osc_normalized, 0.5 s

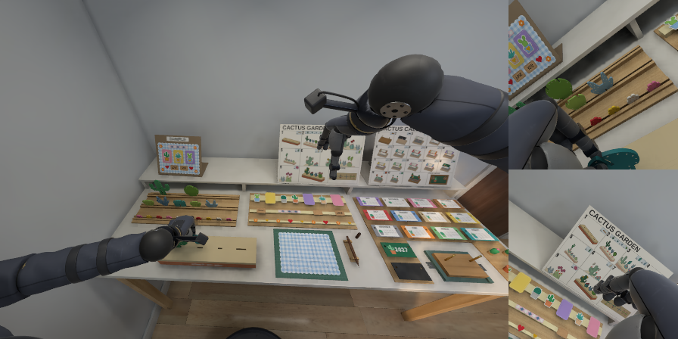R 486 -149 468, 0 0 -100, 100 0 0, 96, tips 15 -12 123, 21 106 124, 4 106 125, -13 107 122, -28 104 102. L 420 256 137, 7 0 -100, -99 -13 -7, 0, tips 15 -39 124, 17 -53 125, 6 -45 65, -10 -42 57, -22 -42 52. Base. Head 5 41. Camera 133 7 728, 75 6 -66, 8 -100 0

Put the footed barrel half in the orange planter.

[0.000, 0.000, 0.000, 0.000, 0.000, 0.000, -1.00, 0.000, 0.000, 0.000, 0.000, 0.000, 0.000, 0.000, 0.000, 0.000, 0.000, 0.000, 0.000, 0.000, 0.000, 0.000, -0.016, 0.004, -0.062, 0.000, 0.000, 0.000, 1.00, 0.000, 0.000, 0.000, 0.000, 0.000, 0.000, 0.000, 0.000, 0.000, 0.000, 0.000, 0.000, 0.000, 0.000, 0.000, 0.000, 0.000, 0.000, 0.000, 0.000]
